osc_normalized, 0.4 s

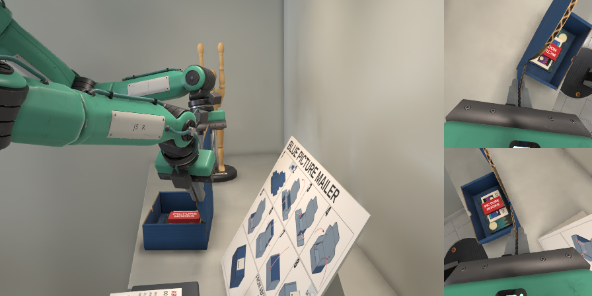R 634 -12 911, 18 53 -83, 95 -32 0, 2. L 648 262 912, 7 -30 -95, -97 -26 1, 2. Base. Camera 686 -1003 1266, 0 97 -25, 100 -1 -3

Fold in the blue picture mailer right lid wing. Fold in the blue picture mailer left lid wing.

[-0.129, 0.073, -0.012, 0.015, -0.056, -0.715, 1.00, -0.121, -0.063, -0.006, -0.002, -0.063, 0.733, 1.00, 0.000, 0.000, 0.000]
